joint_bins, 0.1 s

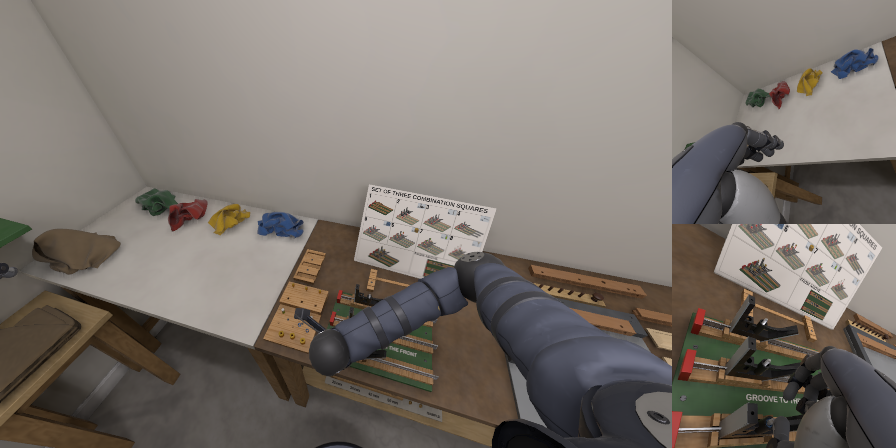R joints 58 25 -107 116 33 -115 154, 369 -135 98, 4 -4 -100, 55 -84 5, 8, tips 17 30 106, 18 64 108, 7 43 74, -9 40 66, -21 39 59. L joints 104 97 -69 133 91 -87 37, 371 370 479, 0 0 -100, -100 0 0, 96, tips 15 12 123, 21 -106 124, 4 -106 125, -13 -107 122, -28 -104 102. Torso joints 891. Base. Camera 130 -21 746, 72 -17 -68, -24 -97 0

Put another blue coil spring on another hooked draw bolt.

131 118 132 115 142 128 137 23 128 128 128 128 128 128 128 128 128 128 128 128 128 128 128 128 128 128 129 128 127 129 255 128 128 128 128 128 128 128 128 128 128 128 128 128 128 128 128 128 128 128
